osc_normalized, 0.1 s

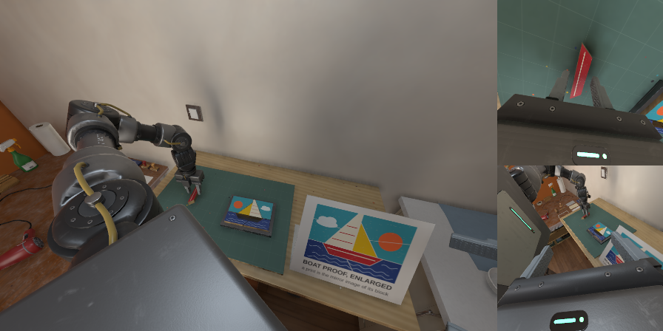R 324 -60 1398, -9 91 -41, 100 9 0, 110. L 298 627 983, -1 0 -100, 60 -80 0, 41. Base. Camera 108 61 1631, 51 54 -67, 73 -69 0

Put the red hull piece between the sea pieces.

[0.000, 0.000, 0.000, 0.000, 0.000, 0.000, -1.00, -0.001, -0.002, -0.008, 0.000, 0.000, 0.000, 0.25, 0.000, 0.000, 0.000]
